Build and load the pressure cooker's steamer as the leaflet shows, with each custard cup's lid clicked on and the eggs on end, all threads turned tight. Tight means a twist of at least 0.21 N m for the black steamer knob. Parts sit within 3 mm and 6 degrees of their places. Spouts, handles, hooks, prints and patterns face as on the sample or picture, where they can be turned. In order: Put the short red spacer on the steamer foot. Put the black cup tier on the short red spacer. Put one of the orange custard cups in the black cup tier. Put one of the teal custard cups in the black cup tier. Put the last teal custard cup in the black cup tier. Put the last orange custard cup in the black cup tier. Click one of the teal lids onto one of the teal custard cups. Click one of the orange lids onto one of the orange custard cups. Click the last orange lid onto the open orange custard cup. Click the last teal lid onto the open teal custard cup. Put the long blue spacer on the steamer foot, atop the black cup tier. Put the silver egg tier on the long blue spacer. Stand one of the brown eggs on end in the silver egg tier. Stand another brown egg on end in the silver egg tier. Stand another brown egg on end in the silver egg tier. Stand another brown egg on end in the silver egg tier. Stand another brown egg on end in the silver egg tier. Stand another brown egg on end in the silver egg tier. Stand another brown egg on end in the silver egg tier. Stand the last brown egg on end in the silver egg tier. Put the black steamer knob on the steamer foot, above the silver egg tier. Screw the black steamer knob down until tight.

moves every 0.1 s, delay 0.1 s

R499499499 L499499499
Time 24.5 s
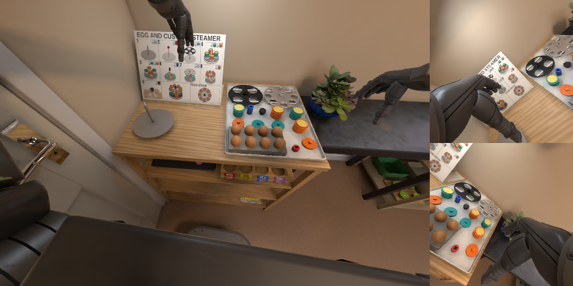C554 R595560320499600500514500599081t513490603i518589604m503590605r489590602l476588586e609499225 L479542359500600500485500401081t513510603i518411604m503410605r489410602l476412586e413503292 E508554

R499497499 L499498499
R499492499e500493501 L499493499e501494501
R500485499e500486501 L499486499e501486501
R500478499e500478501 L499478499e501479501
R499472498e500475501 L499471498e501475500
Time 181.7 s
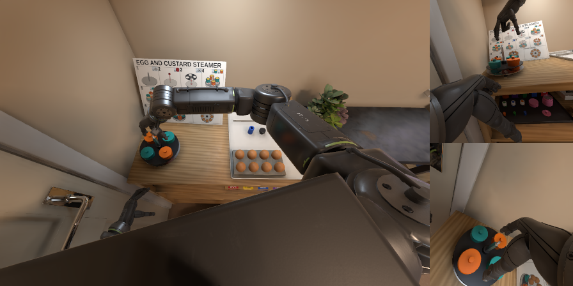C560 R446616326502600493405504531075t513498605i520585606m505587605r492534555l482533550e541573323 L433656270548578540533527409081t513510603i518411604m503410605r489410602l476412586e428596166 E485560

R559505516501508500500t500510500i500491500m500489500r500500501
R564510517501509500500m500488500r500499500e560502497
R565512517501509500500t500510500i500496498m500488500e561500493
R566513517501509500500t500503500i500494499m500488500
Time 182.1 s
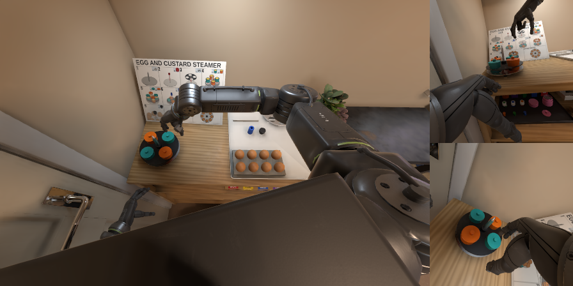C560 R464619332501600494408503540054t513508605i520575606m505574605r492534556l482533550e560574322 L433656270548578540533527409081t513510603i518411604m503410605r489410602l476412586e428596166 E485560

R566513517501509500500t500504500i500491500m500495500
R566512518501509500500i500496500m500495500
R565512517501509499500i500496500m500498500
R565512517501509499500t500502499i500499499m500497499
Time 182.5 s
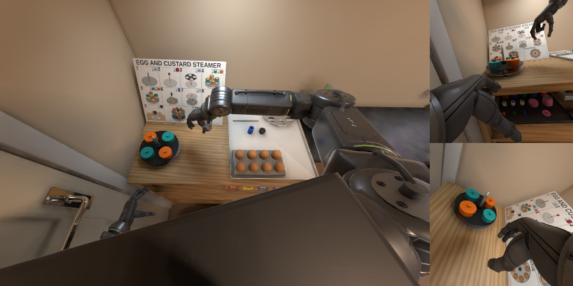C560 R487624338500600496413502549043t513512605i520568606m505566605r492533555l482533550e581574315 L433656270548578540533527409081t513510603i518411604m503410605r489410602l476412586e428596166 E485560

R565513517501509499500t500507499i500496500m500495499r500501498l500500499
R565512518501509500500t500501500i500499500m500499500r500501500l501500500e546487473
R565512518502509500500t500499500i500499500m500501500r500500501l500500501e541485473
R565512517502509499500t500497500l500500501
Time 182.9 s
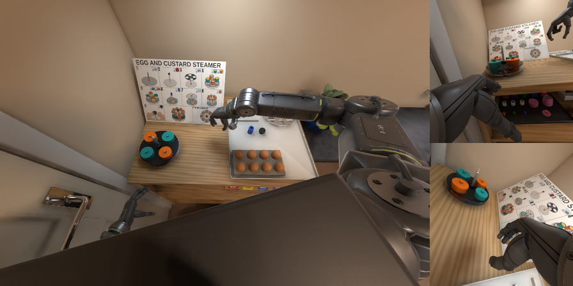C560 R512629346500600498420501560038t513514604i520565605m505565605r492534556l482533550e597570306 L433656270548578540533527409081t513510603i518411604m503410605r489410602l476412586e427596166 E485560

R565512517501509499500
R564513517501509499500
R560512516501508500500
R554512514501508500500
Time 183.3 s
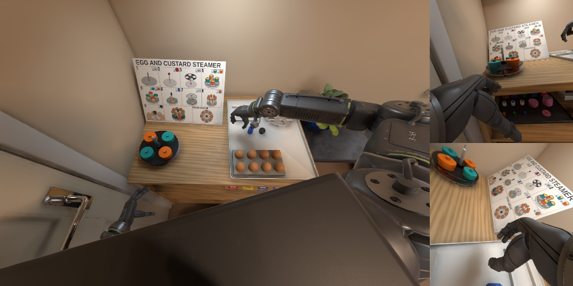C560 R534633352500600499426501568040t513513604i520565605m505565605r492534556l482533550e608565297 L433656270548578540533527409081t513510603i518411604m503410605r489410602l476412586e427596166 E485560

R543511511501506500500
R532511508501505499500
R519511505
R510509503
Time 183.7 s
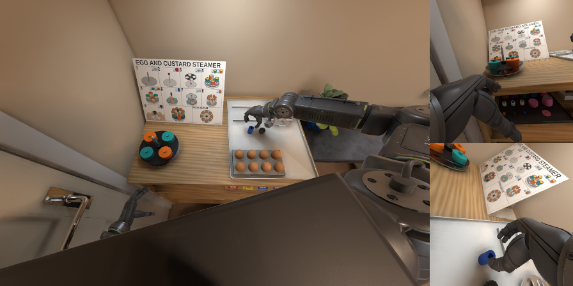C560 R545637355500600500430500572040t513513604i520565605m505565605r492534556l482533550e611564292 L433656270548578540533527409081t513510603i518411604m503410605r489410602l476412586e427596166 E485560

R504505501
hold
hold
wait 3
R498499499
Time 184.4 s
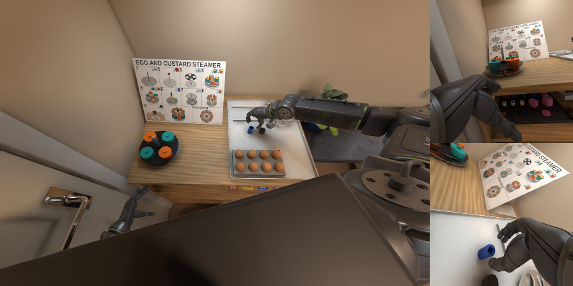C560 R546638355500600500430500572040t513513604i520565605m505565605r492534556l482533550e611564292 L433656270548578540533527409081t513510603i518411604m503410605r489410602l476412586e427596166 E485560

hold
hold
R499500499
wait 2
R500507499
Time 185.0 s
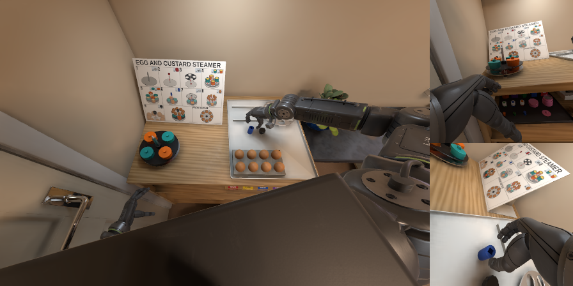C560 R545638355500600500430500572040t513513604i520565605m505565605r492534556l482533550e611564292 L433656270548578540533527409081t513510603i518411604m503410605r489410602l476412586e427596166 E485560

R500515498
R500520498
R500520498t500503500i500497500m500498500
R500516499t500505500i500495500m500496500
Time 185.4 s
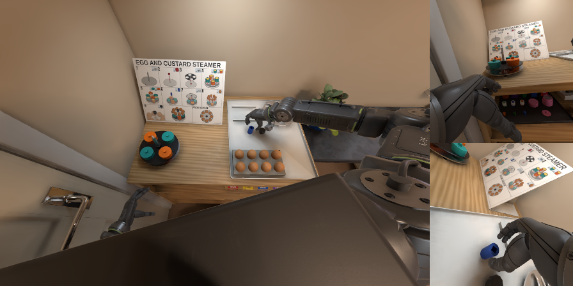C560 R545644355500600500430501572039t513514604i520565605m505565605r492534556l482533550e610567293 L433656270548578540533527409081t513510603i518411604m503410605r489410602l476412586e427596166 E485560

R500510499t500505500
R500505499t500504500i500495500m500496500
Rt500504500i500495500m500496500
Rt500504500i500495500m500496500
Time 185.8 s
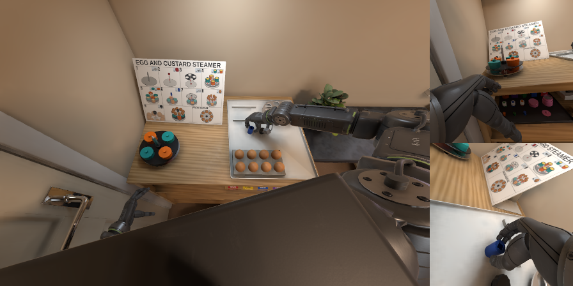C560 R545647355500600500430500572029t513518604i520559605m505560605r492534556l482533550e609568293 L433656270548578540533527409081t513510603i518411604m503410605r489410602l476412586e427596166 E485560

Rt500504500i500495500m500496500
Rt500504500i500495500m500496500
Rt500499500i500501500m500496500
Rt500503499i500498499m500499500r500500499
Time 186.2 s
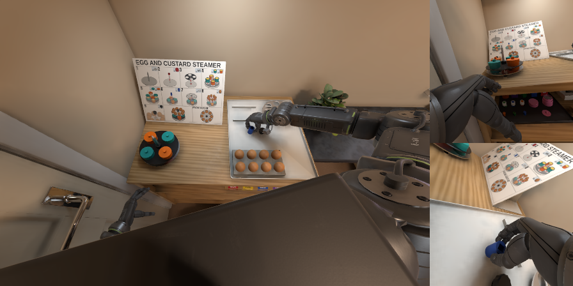C560 R545647355500600500430500572022t513521605i520555606m505556605r492534556l482533550e609568293 L433656270548578540533527409081t513510603i518411604m503410605r489410602l476412586e427596166 E485560

R499498499t500508498i499496499m500499499r500500498l500500498
R496491499t501510498m500498499r500500497l501500498
R490483497500498500500l501500498
R476477494500495500500i500495499m500496499r500500498l501500498
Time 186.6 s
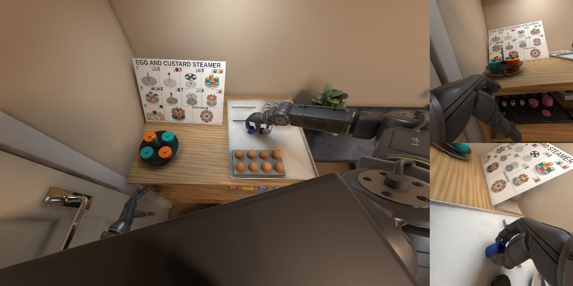C560 R545646355500600500430500572021t513522604i520555606m505557605r492534554l482533549e609567293 L433656270548578540533527409081t513510603i518411604m503410605r489410602l476412586e427596166 E485560

R460476490500491500500r500500498e492497512
R447477488500488500500i499494498r500500498l500500498
R441480486500487500500t501509498r500500498l500500498
R438482486500486500500r500500498
